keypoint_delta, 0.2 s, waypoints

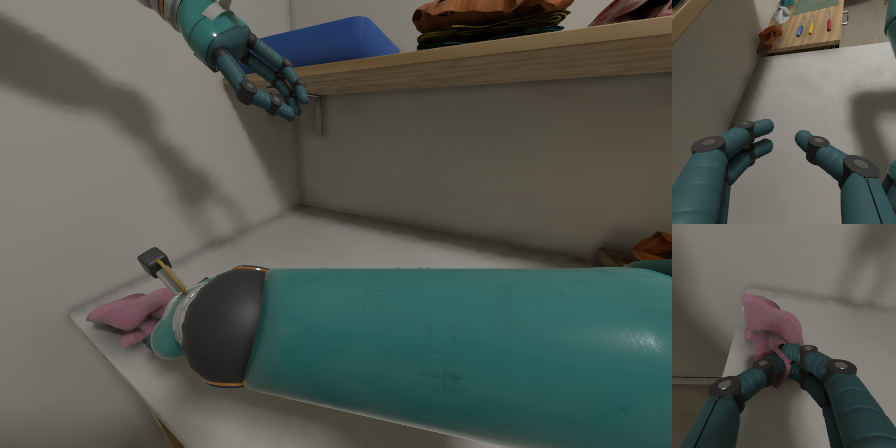R -219 244 239, -67 52 54, 49 -23 84, 0, tips 0 -8 147, 12 6 147, -12 6 148. L -66 -25 360, 74 67 5, -27 36 -89, 22, tips 0 20 146, 12 -19 146, -12 -19 147. Base. Head 26 24. Camera 1074, 0 41 91, 100 0 0

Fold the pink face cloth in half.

R526473504502512489507512497t500514494i500491496m500488495 L500499499498503498501498505t500500500i500500500m500500500 B500500500
